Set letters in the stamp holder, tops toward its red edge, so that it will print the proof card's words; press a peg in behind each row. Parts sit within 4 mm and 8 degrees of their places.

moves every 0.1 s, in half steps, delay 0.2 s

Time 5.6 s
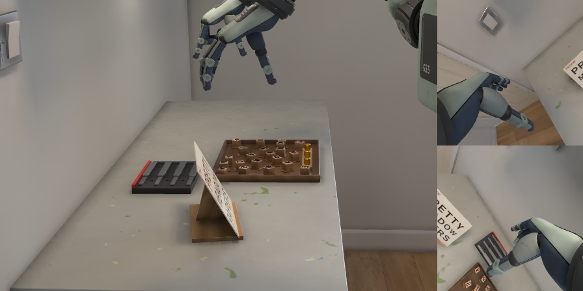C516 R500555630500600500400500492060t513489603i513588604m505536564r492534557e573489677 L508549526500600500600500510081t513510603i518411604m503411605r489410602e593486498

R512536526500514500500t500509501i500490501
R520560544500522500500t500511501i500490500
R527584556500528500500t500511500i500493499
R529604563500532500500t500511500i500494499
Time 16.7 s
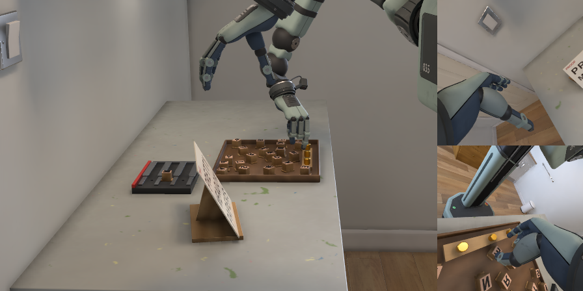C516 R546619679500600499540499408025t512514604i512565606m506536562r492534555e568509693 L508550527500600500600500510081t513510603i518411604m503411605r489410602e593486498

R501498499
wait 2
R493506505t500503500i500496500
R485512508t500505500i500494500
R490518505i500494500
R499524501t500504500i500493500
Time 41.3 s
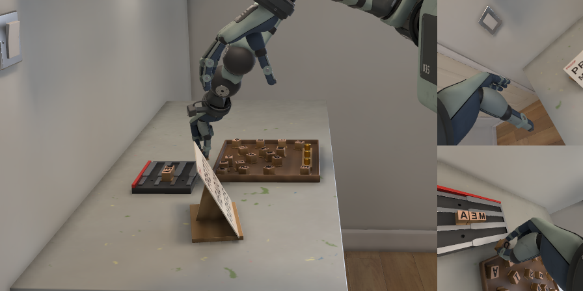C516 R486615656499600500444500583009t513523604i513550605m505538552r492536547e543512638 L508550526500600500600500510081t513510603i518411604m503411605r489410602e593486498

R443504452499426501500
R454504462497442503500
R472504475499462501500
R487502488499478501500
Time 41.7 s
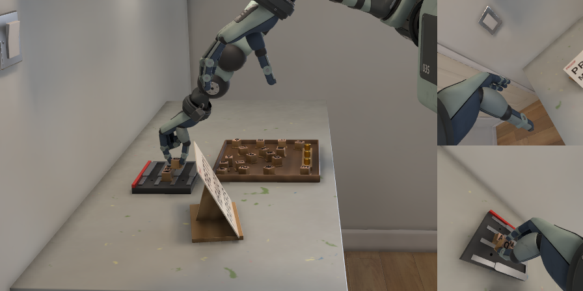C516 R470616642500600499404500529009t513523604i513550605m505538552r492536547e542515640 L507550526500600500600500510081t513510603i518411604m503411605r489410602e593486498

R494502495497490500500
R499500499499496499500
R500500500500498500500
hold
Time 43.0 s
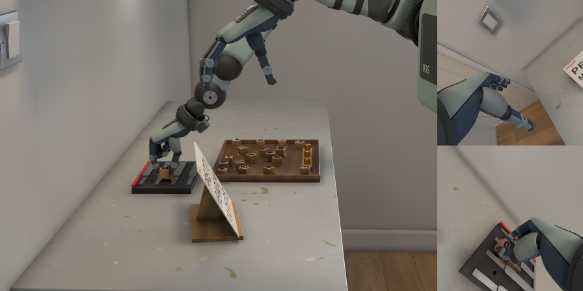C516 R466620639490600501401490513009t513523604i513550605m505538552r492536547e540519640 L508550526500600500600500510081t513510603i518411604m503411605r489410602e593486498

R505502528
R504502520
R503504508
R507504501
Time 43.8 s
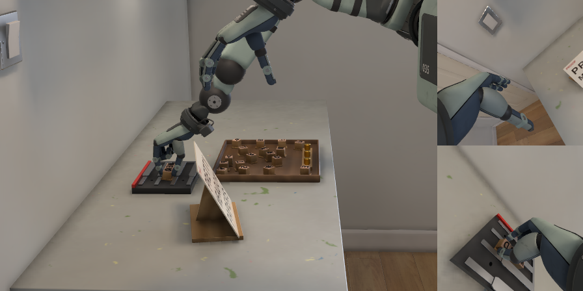C516 R468622645489599501402489513009t513523604i513550605m505538552r492536547e540520643 L507550526500600500600500510081t513510603i518411604m503411605r489410602e593486498

R499504499499500480500
R499502499499500486500
R500502500
R500500500
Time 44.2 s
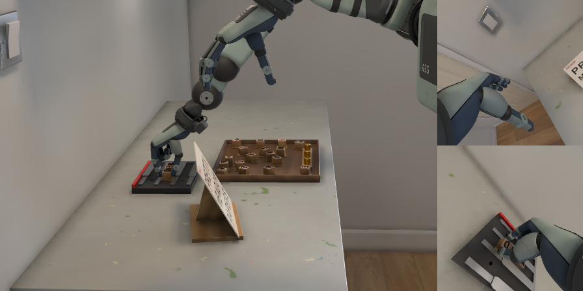C516 R467623645501600500401501514009t513524604i513551605m505538552r492536547e539522644 L507550526500600500600500510081t513510603i518411604m503411605r489410602e593486498

hold
hold
hold
R501500501t501507498i501493498
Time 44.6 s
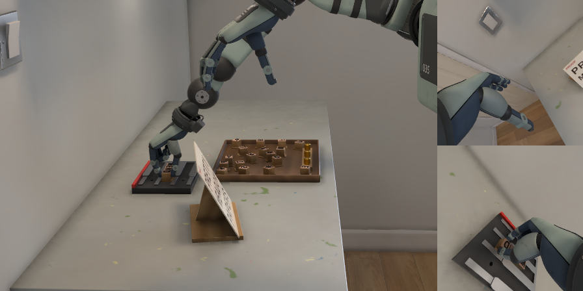C516 R467623645502600499401502514009t513523604i513551605m505538552r492536547e539522644 L508550526500600500600500510081t513510603i518411604m503411605r489410602e593486498

Rt500501500i500500501
Rt500499500i500501500
hold
Rt500499500i500501499
R501496501
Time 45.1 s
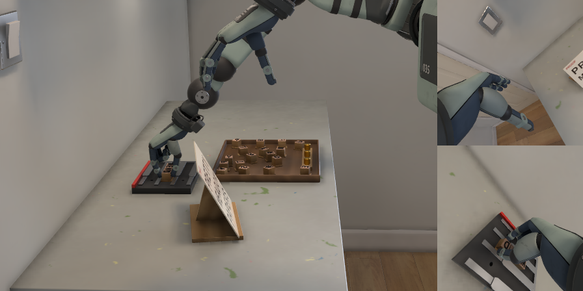C516 R467623645502600499401502513011t513522604i513552606m505538552r492536547e539522644 L508550526500600500600500510081t513510603i518411604m503411605r489410602e593486498

R503484500t500495500i499505500m500500501
R504472501i500507500m500500502r500499504
R507462504500502500500t500497500m500499503r500498505
R516462506500506500500m500499505r500498506
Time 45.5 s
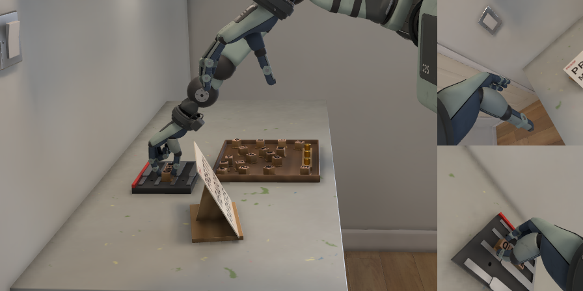C516 R467622645502600499401502514015t513519604i513555605m505538553r492536547e540521644 L507550526500600500600500510081t513510603i518411604m503411605r489410602e593486498

R542474519500520500500t500501500m500500505r500499505
R573488532500534500500m500500505r500500504
R596496545501544501500t500501500m500500504
R611498553501552501500t500501500m500500502
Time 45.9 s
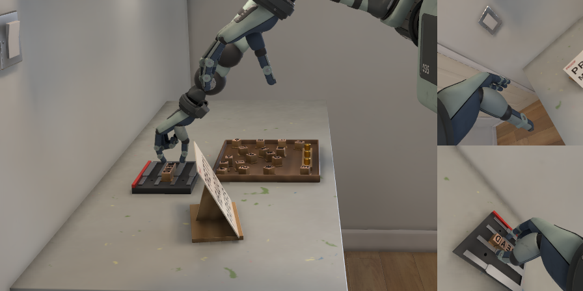C516 R473616648502600499403502524019t513517604i513560605m505537558r492533554e542514644 L507550526500600500600500510081t513510603i518411604m503411605r489410602e593486498

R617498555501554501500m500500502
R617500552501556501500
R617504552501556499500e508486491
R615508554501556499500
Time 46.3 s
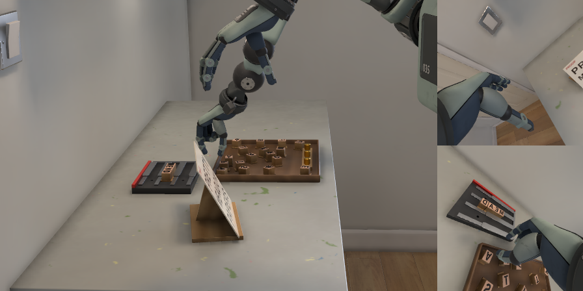C516 R497615658500600499419501558018t513518604i513560605m505537561r492534555e547505645 L508550526500600500600500510081t513510603i518411604m503411605r489410602e593486498

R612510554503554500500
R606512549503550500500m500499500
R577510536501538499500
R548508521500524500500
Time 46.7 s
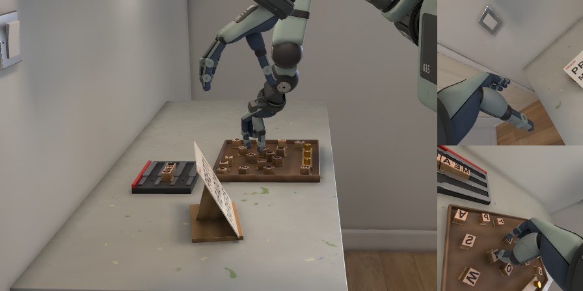C516 R521617669500600500448500586018t513519604i513560605m505537562r492534555e548502644 L507550526500600500600500510081t513510603i518411604m503411605r489410602e593486498

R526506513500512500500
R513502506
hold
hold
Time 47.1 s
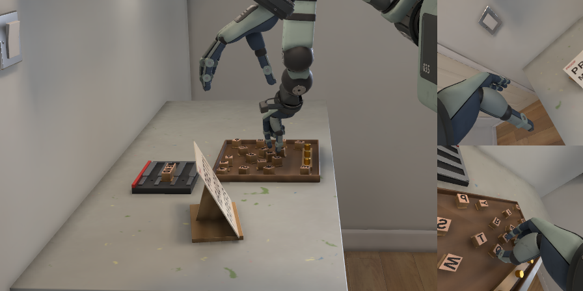C516 R531619674500600500462500593017t513519604i513560605m506536562r492534555e547504645 L507550526500600500600500510081t513510603i518411604m503411605r489410602e593486498

hold
R508502497
R515504492
R512506495
R505508497
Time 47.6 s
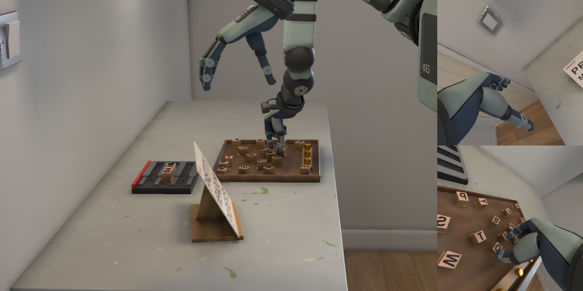C516 R532619673500600500462500593017t513519604i513560605m506536562r492534555e547504645 L507550526500600500600500510081t513510603i518411604m503411605r489410602e593486498

R503512500
R501516501
R501518501
R503520500
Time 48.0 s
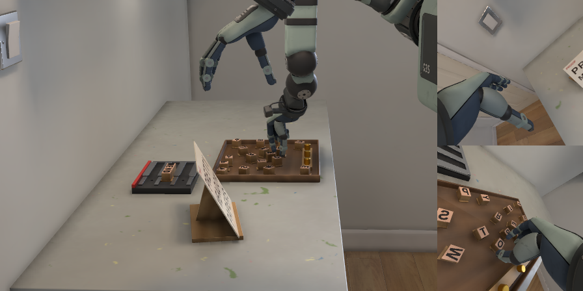C516 R533621672500600500462500593017t513519604i513560605m506536562r492534555e546506644 L508550526500600500600500510081t513510603i518411604m503411605r489410602e593486498

R501514499
R503508500
R501502501
R501500501
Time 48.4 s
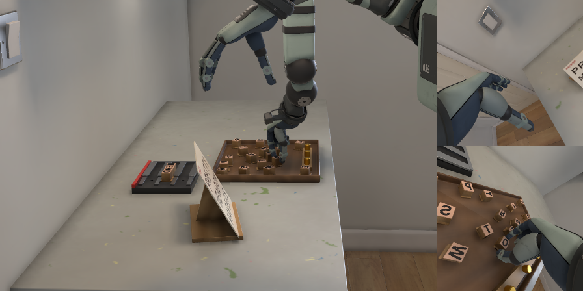C516 R533625672500600500462500593017t513519604i513560605m506536562r492534555e544511643 L507550526500600500600500510081t513510603i518411604m503411605r489410602e593486498

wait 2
Rt500503500i500497500
Rt500505500i500496500
Ri500496500
Rt500504500i500495500
Rt500504500i500495500
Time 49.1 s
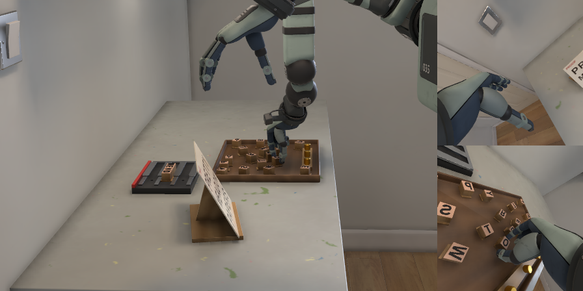C516 R533625672500600500462500593014t513521604i513558605m506536562r492534555e544511643 L507550526500600500600500510081t513510603i518411604m503411605r489410602e593486498

Rt500504500i500495500
Rt500502499i500498499
Rt500507498i501493498m500500499r500500499
Rt501512496i502488496m500500497r500500497
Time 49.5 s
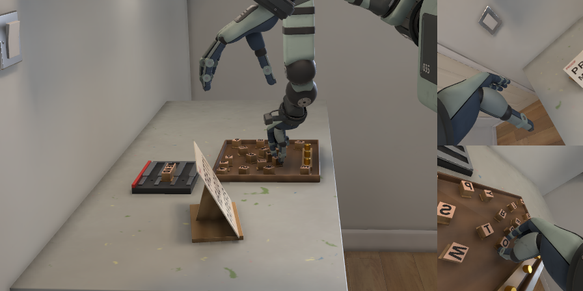C516 R533625672500600500462500593009t513524605i513554606m506536562r492534555e544511643 L508550526500600500600500510081t513510603i518411604m503411605r489410602e593486498

Rt501513496i502487496
Rt501514496i502486496m500500497
Rm500500497r500500498
Rr500500498
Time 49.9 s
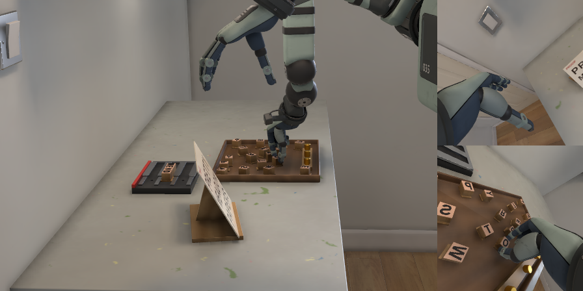C516 R533625672500600500462500593007t513525604i513553605m506536560r492534553e544511643 L507550526500600500600500510081t513510603i518411604m503411605r489410602e593486498

Ri502487495m500500497r500500498
hold
R501490501m500500497r500500498
R501474501
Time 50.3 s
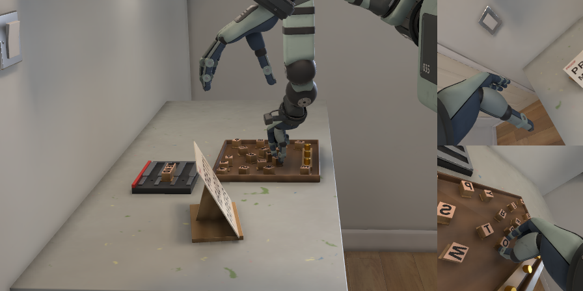C516 R533625672500600500462500593007t513525604i513552605m506536556r492534550e544511643 L508550526500600500600500510081t513510603i518411604m503411605r489410602e593486498

R500458500500498500500
R496448496500496500500m500501499r500501499
R475456486500488500500
R444478469500474500500
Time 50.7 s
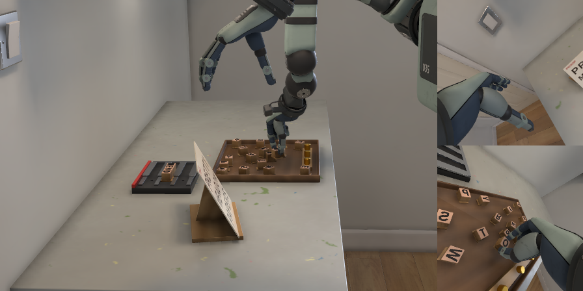C516 R532619672500600500461500592007t513525604i513553605m506536554r492534549e546506644 L507550526500600500600500510081t513510603i518411604m503411605r489410602e593486498

R414494453500460500500r500501499
R393498443500450500500
R386500439500446500500
R384500438499444501500
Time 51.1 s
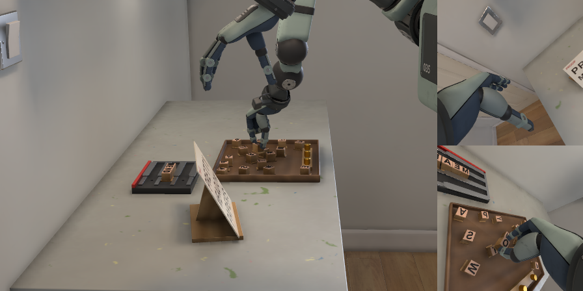C516 R515614663500600500438500578007t513525604i513553605m506537553r492535548e549501641 L507550526500600500600500510081t513510603i518411604m503411605r489410602e593486498

R384500438499444501500
R384500438500444503500
R386502439500446503500
R390506440499448501500
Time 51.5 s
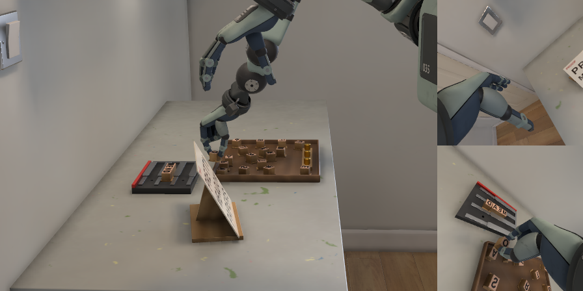C516 R492615651500600500414500551007t513525604i513553605m506537553r492535547e547504641 L508550526500600500600500510081t513510603i518411604m503411605r489410602e593486498

R408506450500456500500
R440504468499468501500
R469502483499482501500
R487500494499492501500
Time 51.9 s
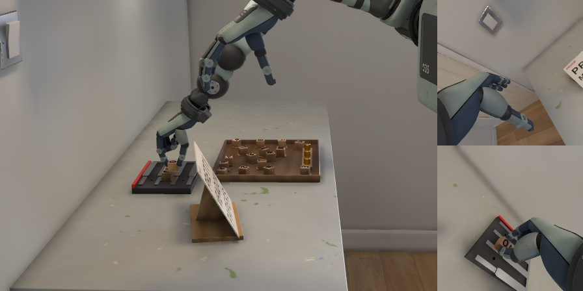C516 R470616640500600501402500518007t513525604i513553605m506537553r492535547e543513640 L507550526500600500600500510081t513510603i518411604m503411605r489410602e593486498

R497498497
R500498500
hold
hold
hold
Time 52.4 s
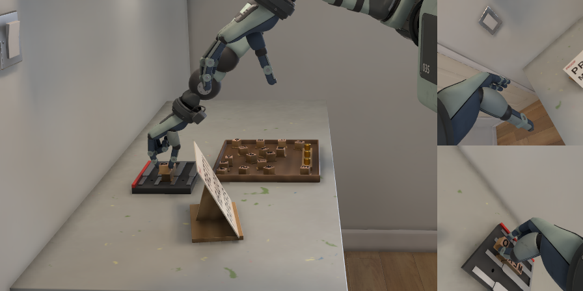C516 R467616638499600501401499512007t513525604i513553605m506537553r492535547e541516640 L508550526500600500600500510081t513510603i518411604m503411605r489410602e593486498

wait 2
R503504505501500508500
R505510510501502517500
R506518508503502518500
R506520505501500517500
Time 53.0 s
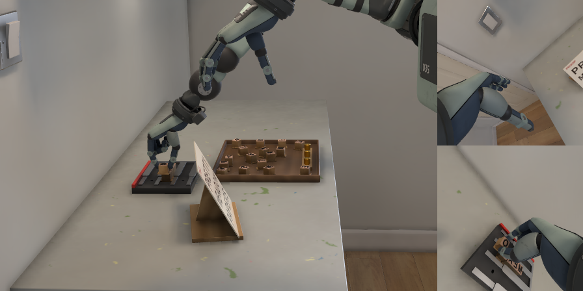C516 R467616638497600501401497512007t513525604i513553605m506537553r492535547e541517640 L508550526500600500600500510081t513510603i518411604m503411605r489410602e593486498

R506514511501500511500
R506508521
R505502528
R505502531
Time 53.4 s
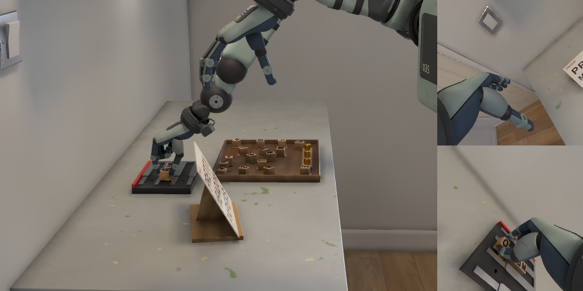C516 R467620641485599502402485513007t513525604i513553605m506537553r492535547e540519641 L507550526500600500600500510081t513510603i518411604m503411605r489410602e593486498

R503504521
R505506507
R506504500
R510500498
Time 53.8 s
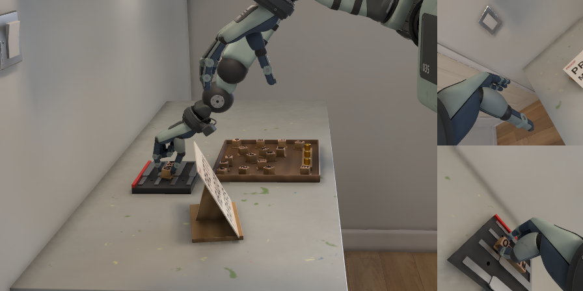C516 R468621646485599502402485513007t513525604i513553605m506537553r492535547e540519643 L508550526500600500600500510081t513510603i518411604m503411605r489410602e593486498

R507500498500500494500
R504500498498500487500
R501502499497500482500
R499502499499500480500
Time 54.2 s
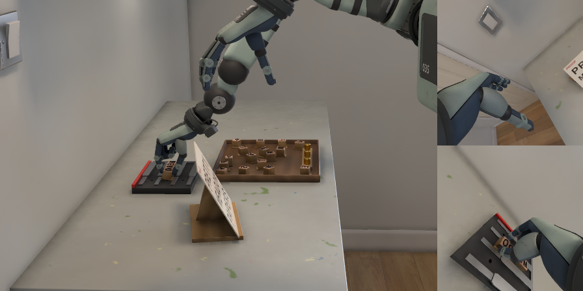C516 R469622646487599502402486513007t513526604i513553605m506537553r492535547e540519643 L507550526500600500600500510081t513510603i518411604m503411605r489410602e593486498

R499504499499500486500t502512496r500501499
R500502500
hold
R501498501
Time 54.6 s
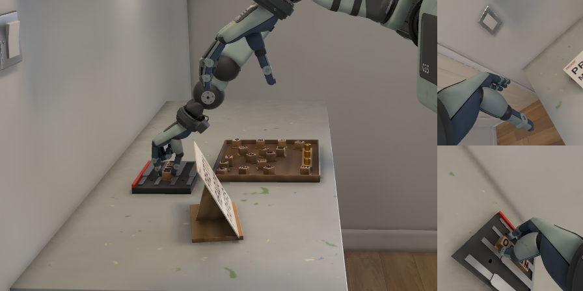C516 R468623645499600501401498513007t512526604i513554605m506537553r492536547e540521644 L507550526500600500600500510081t513510603i518411604m503411605r489410602e593486498

hold
hold
R501500501t501506498i501493498
Rt500501500i500500501
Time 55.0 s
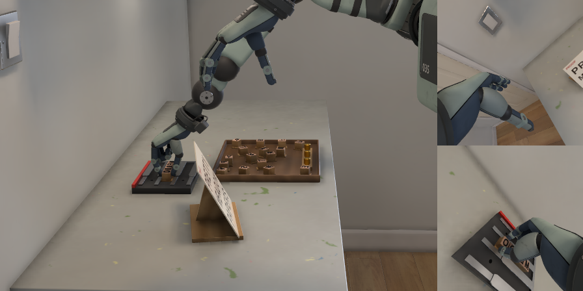C516 R468623645499600501401499513007t513526604i513554605m506537553r492536546e540521644 L508550526500600500600500510081t513510603i518411604m503411605r489410602e593486498

R503500500t500499500i500501500
Ri500501500
R503498500t500499500
R501494501t500499500i500501500
R501484501t500495500i500505500
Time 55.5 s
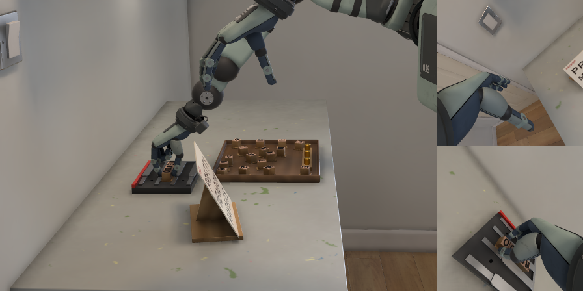C516 R468623645499600501401499513010t513525604i513556605m506537553r492536546e540521644 L508550526500600500600500510081t513510603i518411604m503411605r489410602e593486498

R503474500t500491500i500509500m500499504r500499504
R504466501500502500500t500491500m500499506
R510464501500508500500m500499507r500499504
R526476504500524500500m499500505r500499505
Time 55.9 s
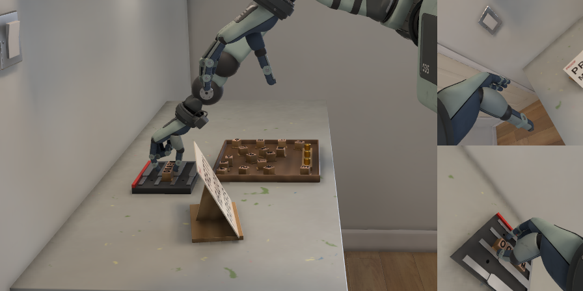C516 R468620645499600500401499513018t512519604i513562606m506537555r492536548e540519644 L507550526500600500600500510081t513510603i518411604m503411605r489410602e593486498

R543490506500544500500t500498500m499500503
R561498509500564500500m500501502r500499504
R574498510501580499500
R581498511501588499500
